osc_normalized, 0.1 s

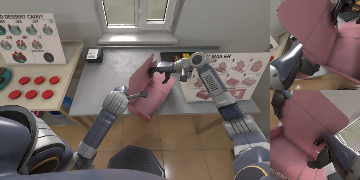R 539 -39 910, 1 21 -98, 29 94 20, 67, tips 15 6 124, 24 88 125, 7 88 126, -9 40 66, -21 39 60. L 382 109 890, 7 -13 -99, -92 -38 -2, 39, tips 16 -30 123, 23 -93 126, 6 -76 125, -10 -40 65, -21 -39 59. Base. Head 10 57. Camera 102 13 1428, 54 10 -83, 18 -98 0

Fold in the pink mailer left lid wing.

[0.033, -0.040, 0.006, 0.000, -0.037, 0.062, -0.40, 0.000, 0.000, 0.000, 0.000, 0.000, 0.000, 0.000, 0.000, 0.000, 0.000, 0.000, 0.000, 0.000, 0.000, 0.000, 0.013, -0.052, -0.007, 0.080, 0.010, 0.018, 0.13, 0.000, 0.000, 0.000, 0.000, 0.000, 0.000, 0.000, 0.000, 0.000, 0.000, 0.000, 0.000, 0.000, 0.000, 0.000, 0.000, 0.000, 0.000, 0.000, 0.000]
